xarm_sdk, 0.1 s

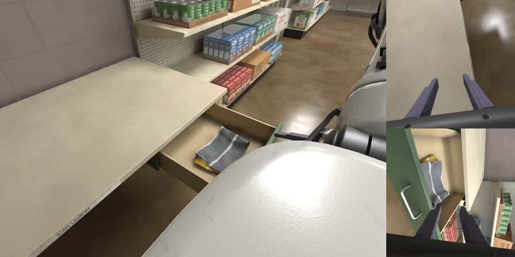R 160 -579 884, 85 -27 -46, 39 -26 88, 44. L 511 182 988, 40 -38 -83, -90 -3 -43, 60. Base. Head -52 42. Camera 122 -66 1332, 46 -59 -67, -79 -61 0
right.set_servo_cartesian([160.0, -579.4, 884.1, 117.4, -6.6, 68.8])
right.set_gripper_position(291)
left.set_servo_cartesian([511.4, 181.5, 987.9, -152.9, -20.6, -98.5])
left.set_gripper_position(396)
base.move(0.0, 0.0, 0.0)
head.move(-52.1, 42.0)

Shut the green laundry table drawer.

right.set_servo_cartesian([135.0, -574.8, 869.0, 111.6, -2.7, 74.8])
left.set_servo_cartesian([492.4, 187.3, 994.7, -149.9, -19.8, -99.6])
